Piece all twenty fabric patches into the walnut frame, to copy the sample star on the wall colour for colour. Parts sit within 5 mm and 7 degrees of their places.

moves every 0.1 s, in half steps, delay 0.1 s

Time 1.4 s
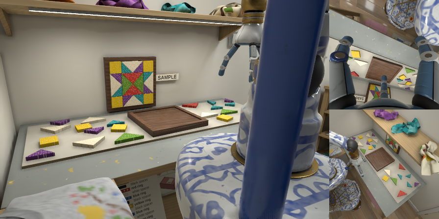C517 R565528423500600499408499461142t500418647i571541647m429541647e557432350

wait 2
R500502500e502488506
Re502476512
Re502470516
Re502470516
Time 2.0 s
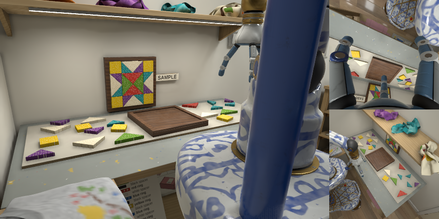C517 R565528423500600499408499461142t500418647i571541647m429541647e557429351

R500498500e502472514
Re502478510
hold
hold
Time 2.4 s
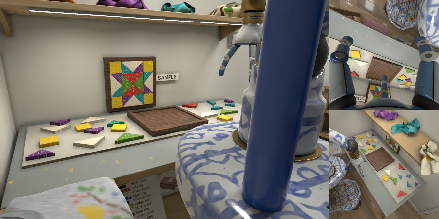C517 R565528423500600499408499461142t500418647i571541647m429541647e558423354

hold
hold
R500504500
R500534500t500506500i495497500m505497500
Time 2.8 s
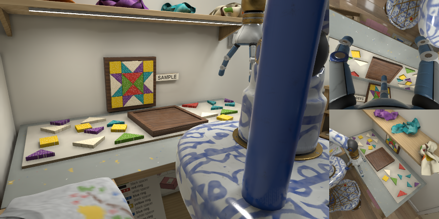C517 R565528423500600499408499461142t500418647i571541647m429541647e558423354

R500564500502500500500t500512500i490494500m510494500
R500576502t500511500i490494500m510494500
R500572500t500509499i491495499m509495499
R500544500t500506500i491495500m509495500
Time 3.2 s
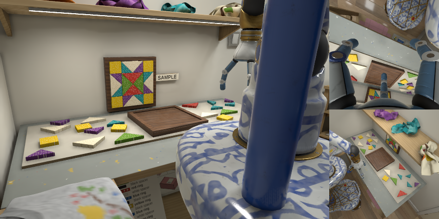C517 R565542423500600500408500461124t500430647i560535647m440535647e559424362

Rt500505500i490495500m510495500
R500500498t500506500i490494500m510494500
Rt500507500i490494500m510494500
Rt500508500i490494500m510494500
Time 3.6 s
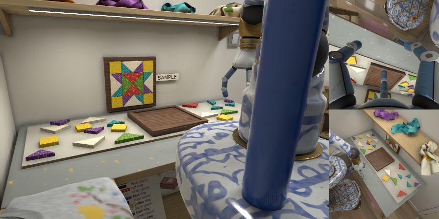C517 R565545423500600500408500461101t500438647i549528647m451528647e559425366

Rt500508500i491495500m509495500 B501503501
Rt500508500i496498500m504498500 B505513507
Rt500508500i497498500m503498500 B510527515
Rt500509500 B514539521
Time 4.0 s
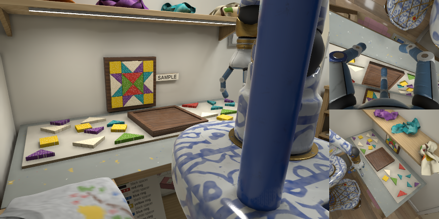C517 R560545423499600500409499460081t500447647i540523647m460523647e556425366

Rt500500499i495497499m505497499 B516545524
Rt500508499i485491497m515491497 B515545525
Rt500501500i499499500m501500500 B513538521
Rt500503501i504502501m496502501 B509525514
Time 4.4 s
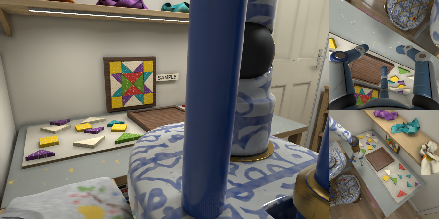C517 R533545421500600500412500453063t500455646i532518645m468518645e535425364

hold
hold
hold
hold
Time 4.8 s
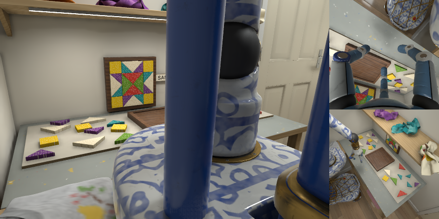C517 R528545420500600500412500452072t500455647i538522647m462522647e528425363

hold
hold
hold
R496506496496498498500
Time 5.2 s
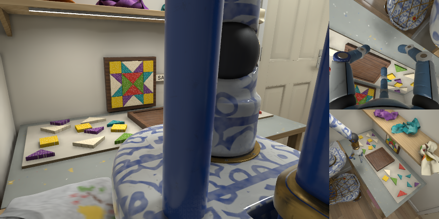C517 R528545420500600500412500452073t500455647i538522647m462522647e528425363

R488516486490494496500
R477528475482488494500
R467540461472484487500e497516558
R463548453466478483500e498524574
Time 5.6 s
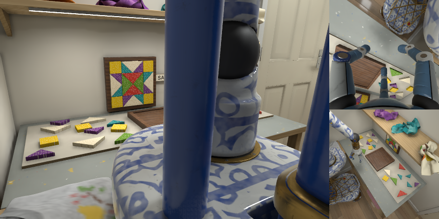C517 R524550416504599490416498446073t500455647i538522647m462522647e527426367

R459552445464472481500e496532588
R455552441464468477500e494542596
R451550441468464477500e494554602
R445546449476460479500e494566602
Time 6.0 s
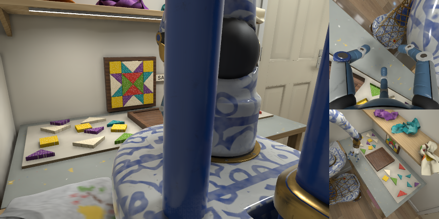C517 R516561403525591468429495430073t500455647i538522647m462522647e526433385

R435542457486458484500e496576602
R421536466496458492500e498586596
R405530476506464504500e500592588
R392522484514472514500e502594576
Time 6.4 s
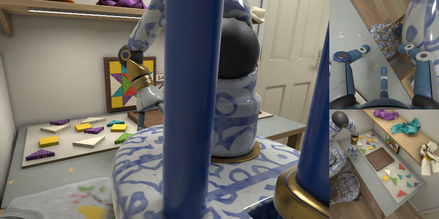C517 R501569394544586472454495411073t500456647i538522647m462522647e525449407

R382510489519480524500e503596566
R378496493521492532500e505594554
R380484497521502536500e507592546
R392476504519510538500e507580534
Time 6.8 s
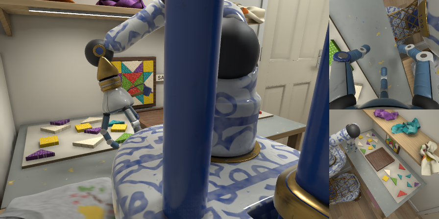C517 R475570393529595490465501406073t500456647i538522647m462522647e524470422

R408470508515514536500e507568524
R428468508511514530500e508556518
R448474509507514524500e504542510
R470484507504510514500e506524506
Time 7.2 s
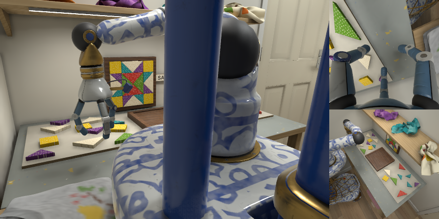C517 R455564395505600499455501411073t500456647i538522647m462522647e525486428

R488492502502504506500e504514504
R498498500e504504502
hold
hold
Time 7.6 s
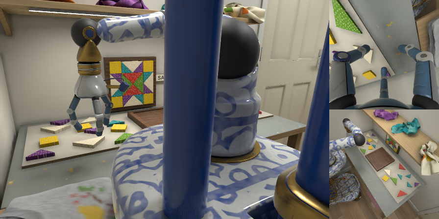C517 R452562396500600500452500412073t500456647i538522647m462522647e525489429

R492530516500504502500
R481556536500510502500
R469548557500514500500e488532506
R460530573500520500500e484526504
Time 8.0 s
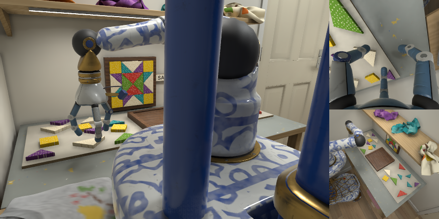C517 R449570401500600500448500415073t500456647i538522647m462522647e525492430

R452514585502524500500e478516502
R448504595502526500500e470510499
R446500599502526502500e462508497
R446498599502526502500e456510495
